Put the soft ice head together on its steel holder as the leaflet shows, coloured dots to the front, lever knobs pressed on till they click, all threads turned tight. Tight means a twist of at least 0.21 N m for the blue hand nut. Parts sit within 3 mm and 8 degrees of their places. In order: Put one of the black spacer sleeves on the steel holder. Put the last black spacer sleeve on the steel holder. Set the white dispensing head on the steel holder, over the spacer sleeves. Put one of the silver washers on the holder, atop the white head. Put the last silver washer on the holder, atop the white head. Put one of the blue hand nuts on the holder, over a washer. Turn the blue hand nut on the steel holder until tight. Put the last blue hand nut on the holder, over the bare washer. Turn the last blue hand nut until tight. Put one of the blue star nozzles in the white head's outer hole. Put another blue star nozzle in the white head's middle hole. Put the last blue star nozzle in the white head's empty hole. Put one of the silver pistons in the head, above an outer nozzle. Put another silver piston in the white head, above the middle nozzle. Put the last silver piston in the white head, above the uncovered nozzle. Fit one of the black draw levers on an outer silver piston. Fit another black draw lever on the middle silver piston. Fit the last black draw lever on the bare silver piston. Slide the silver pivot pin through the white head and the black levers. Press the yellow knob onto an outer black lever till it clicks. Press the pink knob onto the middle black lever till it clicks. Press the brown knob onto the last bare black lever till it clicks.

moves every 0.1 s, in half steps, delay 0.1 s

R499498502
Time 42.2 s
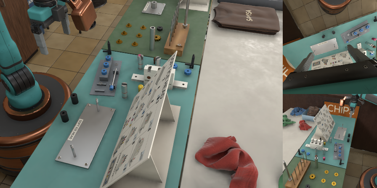C545 R433617423500600500537500593110

R498510504
R499530508
R496562514
R497596518500500500460
R495618522500500500460
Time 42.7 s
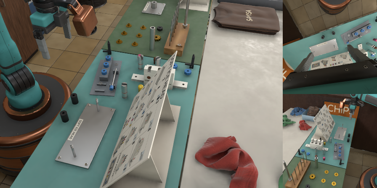C545 R433623424500600500537500593107

R497630523500500500460
R497634523498500499474
R497634523
R496634524
R496632524
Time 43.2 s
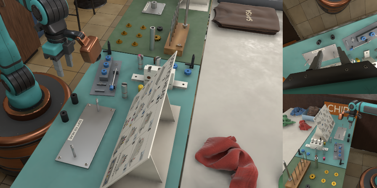C545 R433651428500600500537500593048

R497626523501500498500
R496614520
R496590516
R497564512
R497536507
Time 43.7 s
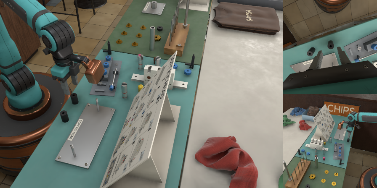C545 R432676432500600500537500593048

hold
R499504502
hold
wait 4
R497496503
hold
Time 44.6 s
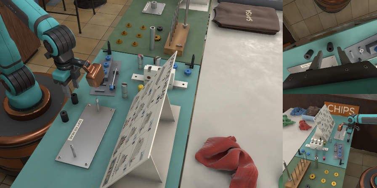C545 R432680433500600500537500593048

hold
R499496502
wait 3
R500512500
R502528501
R502542501
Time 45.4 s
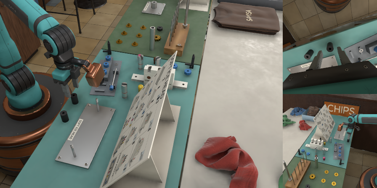C545 R432680433500600500537500593048

R501544503
R499536502
R499526502
hold
hold
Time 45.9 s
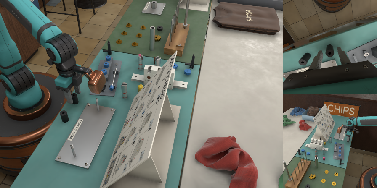C545 R433688433500600500537500593048

R497500501
hold
hold
R499498502500500500460
R499498502500500500460
R499498502500500500462
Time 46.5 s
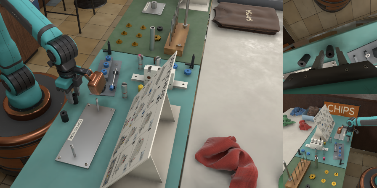C545 R433689433500600500537500593027

hold
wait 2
R497480501
R500460500
R506430496
R519412491500498500500
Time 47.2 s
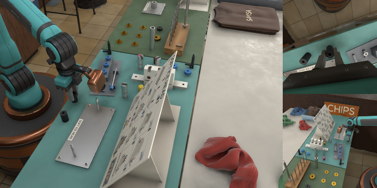C545 R433685433500600500537500593025

R542408479500494500500
R565418465500492500500
R584430455500490500500
R590442451500490500500
R584464455500490500500
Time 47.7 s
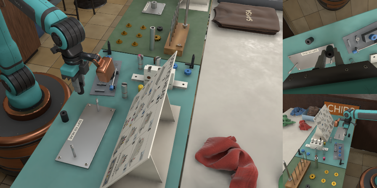C545 R444668426500600500532500595025

R571484461500492500500
R551502472500494500500
R534508482500496500500
R518508493
R507502499498498499500
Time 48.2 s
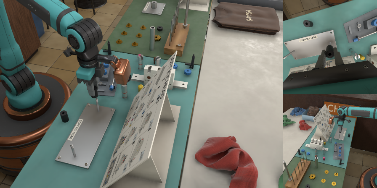C545 R457666419500600501528500596025

R502500501
hold
hold
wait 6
R499500502
R501502503
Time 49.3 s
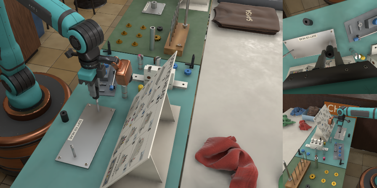C545 R457667419500600500527500596025

R501506503
R501506503
R499506502
R499506502
R499506502
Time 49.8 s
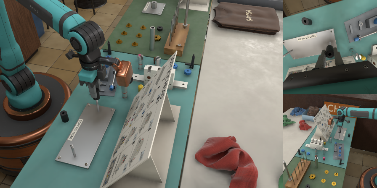C545 R458669419500600500527500596025

R499506502
R499506502
R499506502
R497508501
R497508501
